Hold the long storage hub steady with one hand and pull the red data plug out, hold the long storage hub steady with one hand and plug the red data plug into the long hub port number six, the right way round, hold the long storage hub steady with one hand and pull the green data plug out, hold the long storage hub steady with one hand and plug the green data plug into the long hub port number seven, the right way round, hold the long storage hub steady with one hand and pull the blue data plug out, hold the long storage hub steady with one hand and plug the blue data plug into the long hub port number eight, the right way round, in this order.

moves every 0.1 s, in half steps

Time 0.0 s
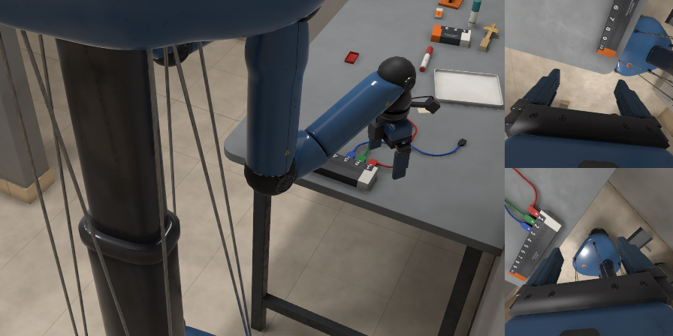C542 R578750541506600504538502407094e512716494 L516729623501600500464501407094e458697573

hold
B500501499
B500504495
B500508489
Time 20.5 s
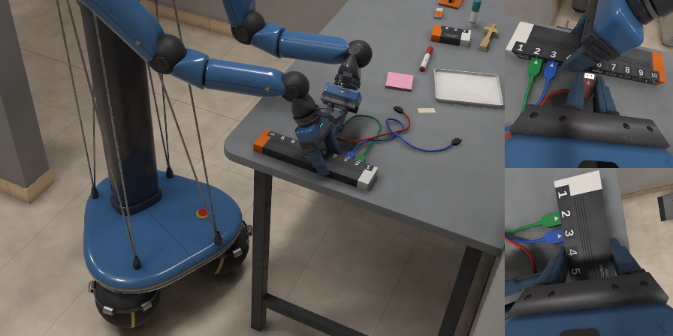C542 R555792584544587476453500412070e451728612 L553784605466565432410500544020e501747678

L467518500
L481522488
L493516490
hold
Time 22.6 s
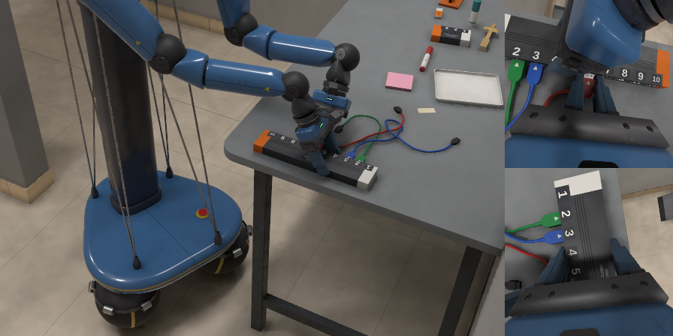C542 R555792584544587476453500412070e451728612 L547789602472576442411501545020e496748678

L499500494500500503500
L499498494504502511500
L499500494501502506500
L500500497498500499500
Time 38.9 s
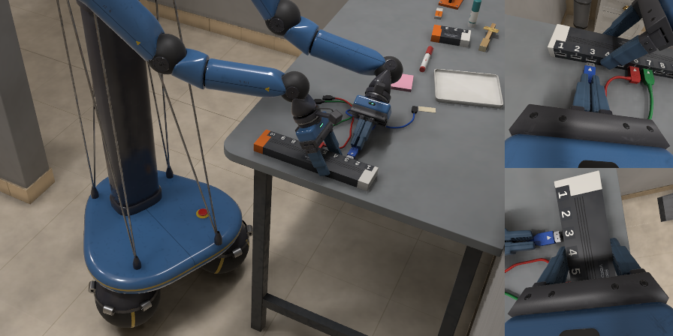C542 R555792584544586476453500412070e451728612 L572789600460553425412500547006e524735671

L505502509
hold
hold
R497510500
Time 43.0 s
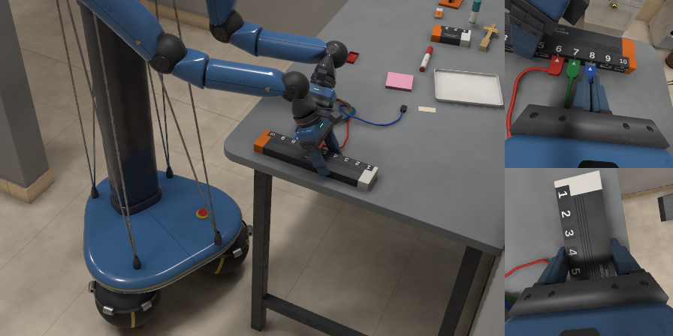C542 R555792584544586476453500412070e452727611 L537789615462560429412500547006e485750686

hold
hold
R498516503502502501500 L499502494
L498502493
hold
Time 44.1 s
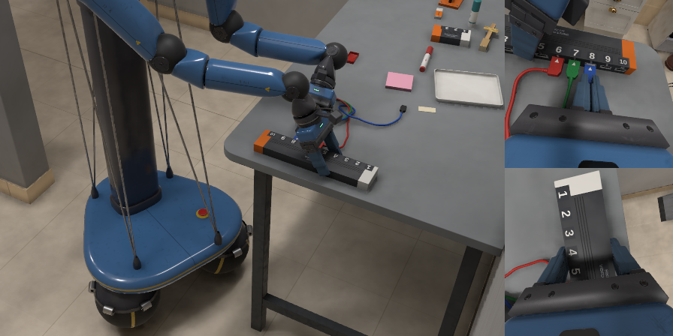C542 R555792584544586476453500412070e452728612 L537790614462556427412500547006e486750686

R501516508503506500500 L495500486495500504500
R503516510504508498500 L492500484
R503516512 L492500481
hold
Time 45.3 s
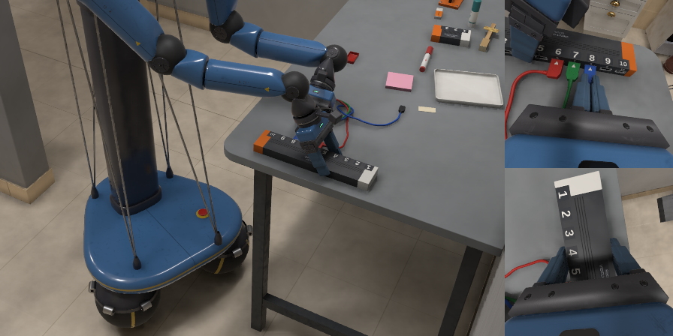C542 R555792584544586476453499412070e451728612 L537790613461555426412500547006e485750686

L501500498501500498500
hold
hold
R499498502502500501516 L501500498501500498512
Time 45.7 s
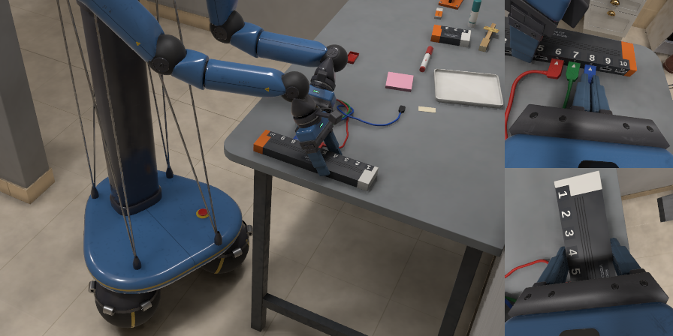C542 R555792584544586476453500412070e451728612 L537790613461555427412500547006e485750686

hold
hold
hold
hold
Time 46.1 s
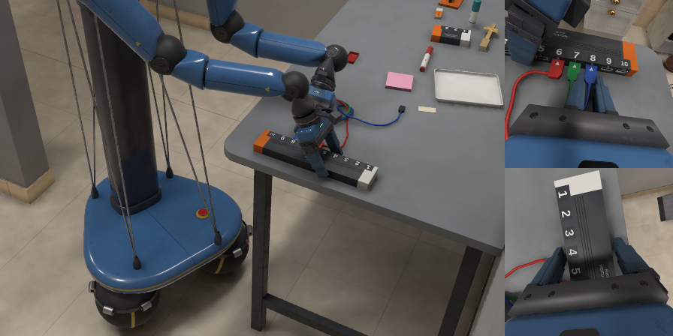C542 R555792584544587476453500412084e451728612 L537790613461556427412500547018e486750686

L499500502
R500490500 L501494506
R500470500 L504486511
R495450504 L506478515
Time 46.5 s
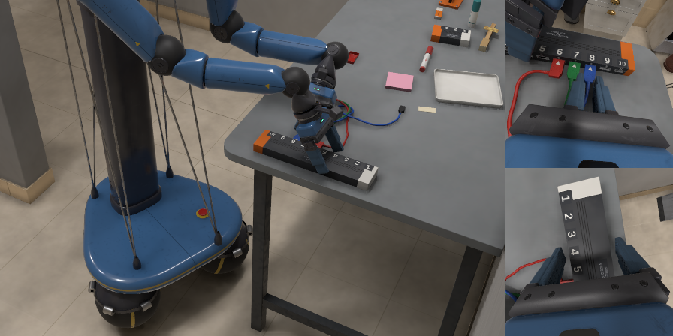C542 R555788584544587477453500412086e451728612 L537788614461556427412500547018e485750686

R487434507 L507474518
R479426511 L496470522
R476424512 L480466530
R479434511 L469464534
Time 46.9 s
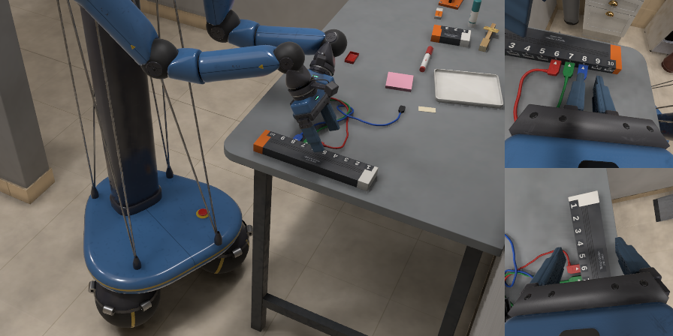C542 R550771587544587477453500412086e447732613 L535781620461556427412500547018e483751687

R484450508 L463464535
R492470504 L464468533
R496488502 L468474528499500502500
L480482520
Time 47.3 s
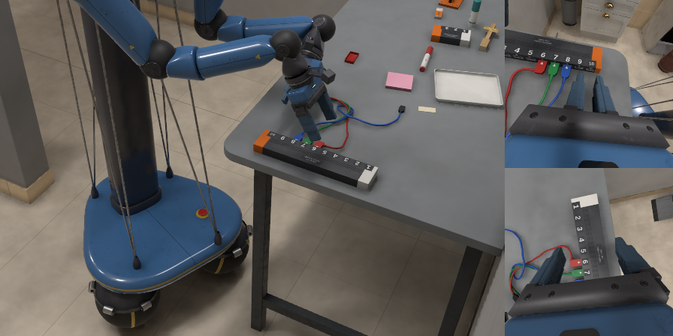C542 R548765588544587477453500412086e446733614 L528774627462556426411500546018e474751690

R500500500 L491492508
hold
hold
hold
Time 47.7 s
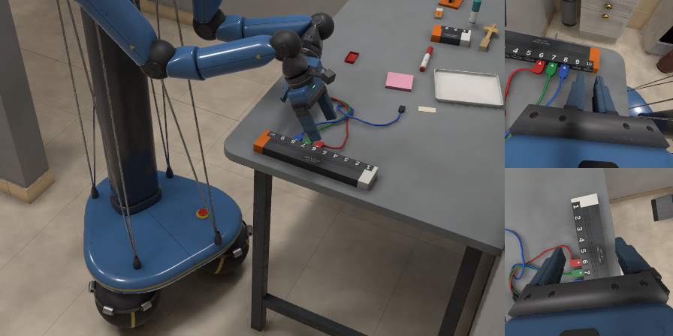C542 R548765588544587477453500412086e446733614 L527774628461555426411500547018e473751690

hold
hold
hold
hold
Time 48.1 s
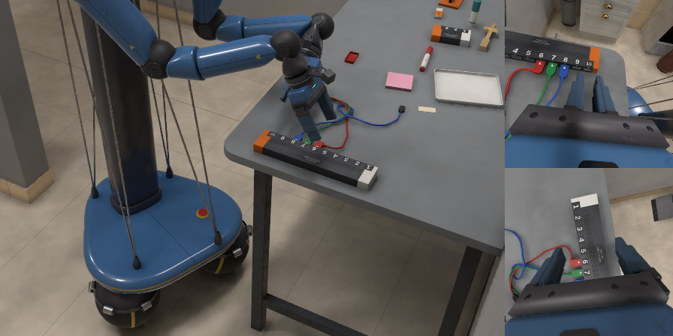C542 R548765588544587477453500412086e446732614 L527774628461555426412500547018e473751690

hold
hold
hold
hold
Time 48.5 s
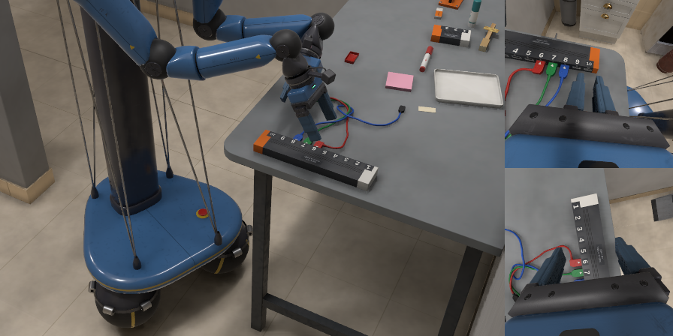C542 R548765588544587477453500412086e446732614 L527774628461555426412500547018e473751690

done
